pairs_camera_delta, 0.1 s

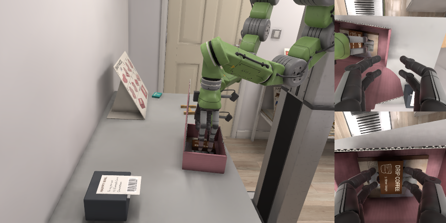R 152 128 1000, -6 92 39, -10 39 -92, 62, tips 19 -39 146, 18 39 146, -18 39 146, -18 -39 146. L 123 63 805, -6 91 40, 3 40 -92, 41, tips 19 29 147, 18 -29 147, -18 -29 146, -18 29 147. Base. Camera 543, 6 -91 -40

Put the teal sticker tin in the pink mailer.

R: position x=+1 y=-20 z=-9 rotation rx=+0.1 ry=+0.0 rz=+0.0 grip=+1 thumb thumb_x=+0 thumb_y=+0 thumb_z=+0 index index_x=+0 index_y=+1 index_z=+0 ring ring_x=+0 ring_y=+0 ring_z=+0 | L: position x=+0 y=+0 z=+0 grip=+1 thumb thumb_x=+0 thumb_y=+0 thumb_z=+0 index index_x=+0 index_y=+0 index_z=+0 middle middle_x=+0 middle_y=+0 middle_z=+0 ring ring_x=+0 ring_y=+0 ring_z=+0 | base forward=+0 left=+0 turn_left=+0.0
